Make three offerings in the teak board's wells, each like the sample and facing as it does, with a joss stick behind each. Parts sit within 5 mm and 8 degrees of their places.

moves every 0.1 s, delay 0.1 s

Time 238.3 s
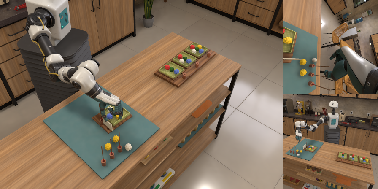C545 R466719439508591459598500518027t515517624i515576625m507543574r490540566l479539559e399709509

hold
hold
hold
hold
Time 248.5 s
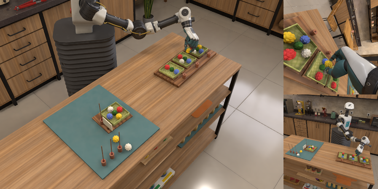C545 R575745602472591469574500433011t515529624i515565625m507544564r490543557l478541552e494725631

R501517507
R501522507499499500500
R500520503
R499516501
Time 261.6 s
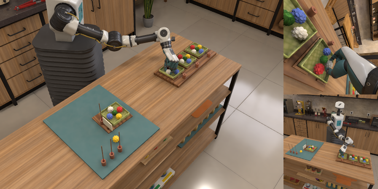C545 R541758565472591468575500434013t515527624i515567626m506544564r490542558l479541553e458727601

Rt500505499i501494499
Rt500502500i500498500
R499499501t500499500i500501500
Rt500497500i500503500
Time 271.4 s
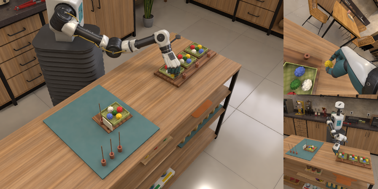C545 R546745544500600501555500416010t515530624i516566625m507544564r490543557l479541552e459726583

hold
B499498505
B495494518
B489488536
B484482552
Rt501505499i500493498 B482478561
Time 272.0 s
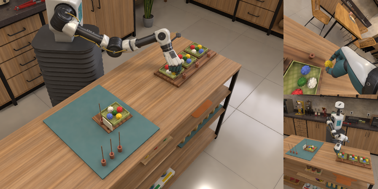C545 R548745551500600501559500419010t515530624i516566625m507544564r490543557l479541552e459726585

B482478563
B484480556
B488485543
B493492525
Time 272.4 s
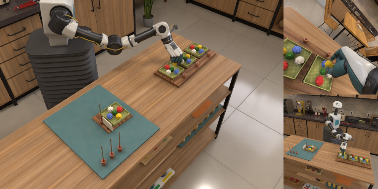C545 R551745572500600501572500431010t516530624i515565625m507544564r490543557l479541552e459726591

hold
hold
hold
hold
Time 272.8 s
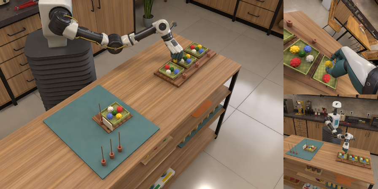C545 R552745578500600500575500434010t516530624i515565625m507544564r490543557l479541552e459726593

hold
hold
hold
hold
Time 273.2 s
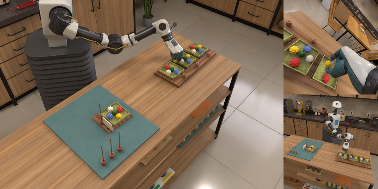C545 R552745577500600501575500434010t516530624i515565625m507544564r490543557l479541552e458726592

R499508501
R499518501499500500500
R498524501
R498520501
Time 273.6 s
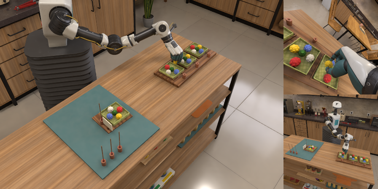C545 R552749578500600500575500434010t516530624i515565625m507544564r490543557l479541552e458728592

R498515501
R499510501
R499505500
R499502500
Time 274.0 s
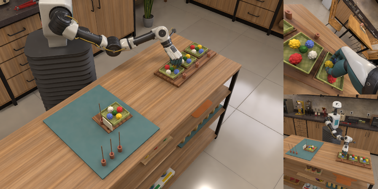C545 R552757578500600500575500434010t516530624i515565625m507544564r490543557l479541552e456730592

hold
R499499501
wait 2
Rt500503499i501497499
R499499501t500501500i500499500
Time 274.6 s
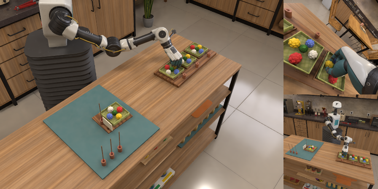C545 R552758578500600500575500434010t516530624i515565625m507544564r490543557l479541552e455731592

Rt500498500i500502500
R499498501t500496500i500504500
R499494501t500490500i500509500m500500502r500500502l500500502
R499490501m500499506r500498504l500500503
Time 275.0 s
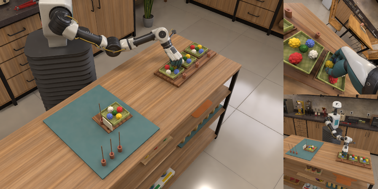C545 R552758578500600500575500434014t516527624i515568625m507544564r490543557l479541552e455731592

R499483501i500504500m500500506r500500504l500499503
R498477500t499498500m500500506r500498506l500500503
R498474500m500500504l500500502
R499476500l500500502
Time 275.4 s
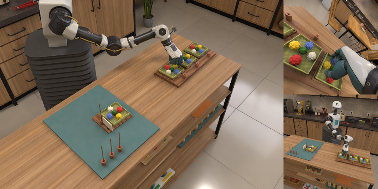C545 R552753578500600500575500434026t516519624i515575625m507544571r490541562l478540556e457729592

R499485501m500500502
R499493501r500500501
Rl500500501
hold
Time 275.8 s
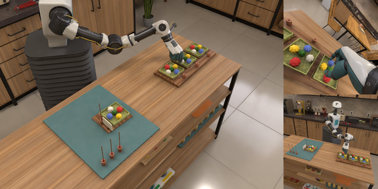C545 R552747578500600500575500434026t515518624i515575625m507544574r490540566l478540558e458727593

Ri500501500l501499502
Rt500497500i500505501l501499501
Rt500487502i500515502
Rt500477500i500523500
Rt500475498i500523497
Rt500482497i500515497
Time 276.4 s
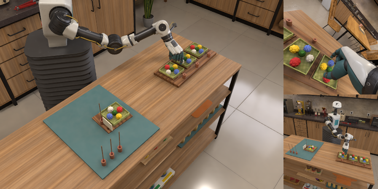C545 R552747578500600500575500434047t515506626i515591627m507544574r490540566l479539559e458727593

hold
hold
hold
R498486500t500510502i500495502
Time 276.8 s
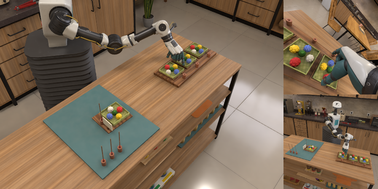C545 R552747578500600500575500434072t515488623i515606624m507544574r490540566l479539559e458727593

R497475498t500516501i500489502
R493467490498501502500t500515499i500489501
R488468479495501504500t500510494i500488496
R482474466493501506500t500510488i500490491
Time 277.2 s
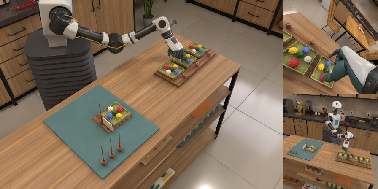C545 R551739576499600499575500434052t515503624i515595626m507544574r490540566l479539559e460724592

R477482457491501508500t501510485i501487483
R474486453491502509500t501511488i501489486
R474487452490502509500t501512493i501490492
R474487452490502509500i501490498
